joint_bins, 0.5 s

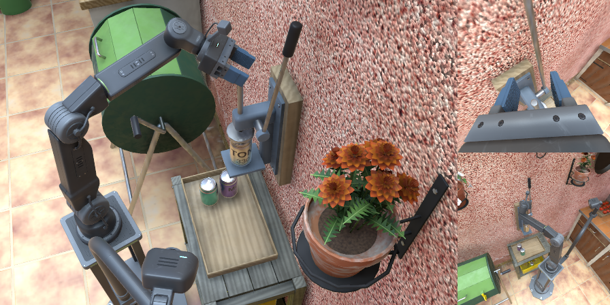R joints -11 2 86 -62 65 -109, 463 -83 752, 58 -70 -41, -75 -66 7, 56. Camera -13 -786 1593, 30 50 -81, 84 -54 -2

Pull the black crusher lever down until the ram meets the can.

162 167 16 188 113 23 152
